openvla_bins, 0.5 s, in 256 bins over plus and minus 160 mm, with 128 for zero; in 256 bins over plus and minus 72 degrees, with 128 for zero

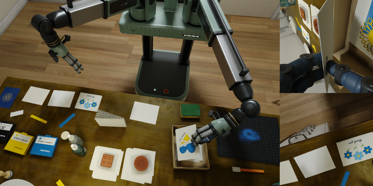R -362 -143 906, 5 49 87, 90 36 -26, 126, tips 0 -75 146, 12 74 147, -12 74 147. L 235 204 751, -75 59 29, 61 47 63, 0, tips 0 7 144, 12 -7 145, -12 -6 145. Camera 1642, -5 -49 -87

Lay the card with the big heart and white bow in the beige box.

128 128 128 128 128 128 255 128 128 128 128 128 128 128 128 128 129 145 157 131 132 125 0 128 128 128 128 128 128 128 128 128
